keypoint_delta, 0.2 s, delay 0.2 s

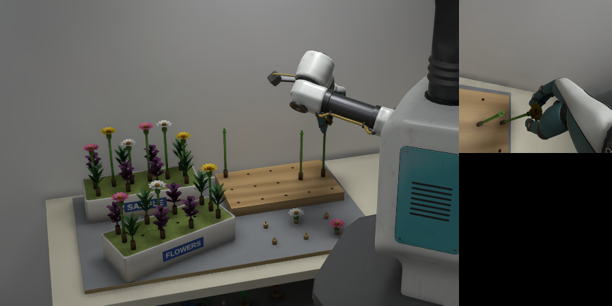R 217 804 1713, 14 99 5, 26 -9 96, 23, tips 15 27 124, 24 66 126, 7 66 126, -10 40 66, -22 39 60. Base. Camera 989, -1 46 89, 100 2 0

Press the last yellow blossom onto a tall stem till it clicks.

R500497500494501481504497520t500490500i500511500m500511500r500500500l500500500 B500500500
